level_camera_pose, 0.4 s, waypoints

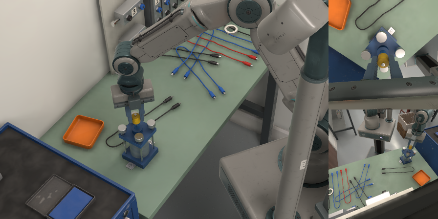R -137 1160 1034, 1 100 0, 98 -1 21, 23. Base. Camera 1336, -4 74 67, 100 5 0
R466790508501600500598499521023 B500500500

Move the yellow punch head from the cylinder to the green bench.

R466781508500600500598500521000
